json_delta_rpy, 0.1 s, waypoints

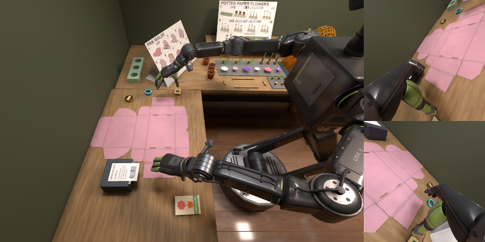R 683 -230 901, 8 1 -100, 97 24 8, 96, tips 15 -12 123, 21 106 124, 4 106 126, -13 107 121, -28 104 102. L 647 272 886, 12 0 -99, -86 50 -11, 96, tips 15 12 123, 21 -106 124, 4 -106 125, -13 -107 122, -28 -104 102. Base. Camera 619 548 1533, -2 -63 -77, -100 0 2

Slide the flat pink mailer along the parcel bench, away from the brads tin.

{"right": {"position": {"x": -1.0, "y": -0.5, "z": -0.7}, "rotation": {"roll": -0.2, "pitch": 0.1, "yaw": -0.4}, "thumb": {"thumb_x": 0.1, "thumb_y": -0.2, "thumb_z": 0.0}, "index": {"index_x": -0.1, "index_y": -0.2, "index_z": -0.1}, "middle": {"middle_x": 0.0, "middle_y": 0.2, "middle_z": 0.0}, "ring": {"ring_x": 0.1, "ring_y": -0.9, "ring_z": 0.7}, "little": {"little_x": -0.2, "little_y": 0.3, "little_z": -0.4}}, "left": {"position": {"x": 22.7, "y": -39.2, "z": 6.0}, "rotation": {"roll": -3.2, "pitch": -0.3, "yaw": 17.2}, "thumb": {"thumb_x": 0.1, "thumb_y": 0.2, "thumb_z": -0.1}, "index": {"index_x": -0.1, "index_y": -0.4, "index_z": -0.6}, "middle": {"middle_x": 0.0, "middle_y": -0.2, "middle_z": 0.0}, "ring": {"ring_x": 0.1, "ring_y": 1.0, "ring_z": 0.0}, "little": {"little_x": -0.1, "little_y": -0.9, "little_z": -0.2}}, "base": {"forward": -0.4, "left": -0.7, "turn_left": 0.0}}
